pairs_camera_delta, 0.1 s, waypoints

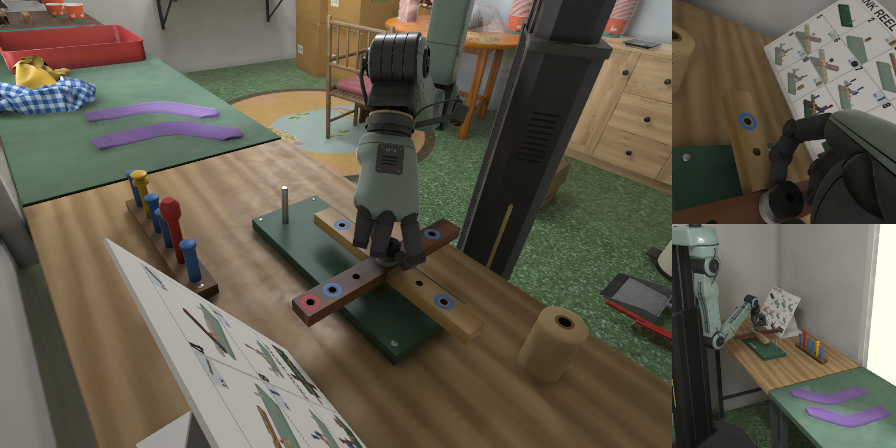R 71 41 559, -8 79 60, -10 60 -80, 9, tips 6 36 129, 40 75 131, 8 53 84, -14 50 75. Base. Camera 448, 5 -81 -59

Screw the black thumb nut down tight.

position x=+1 y=-1 z=-1 grip=-9 thumb thumb_x=+9 thumb_y=+9 thumb_z=-2 index index_x=-7 index_y=-10 index_z=-3 middle middle_x=+0 middle_y=+0 middle_z=+0 ring ring_x=+0 ring_y=+0 ring_z=+0 | base forward=+0 left=+0 turn_left=+0.0
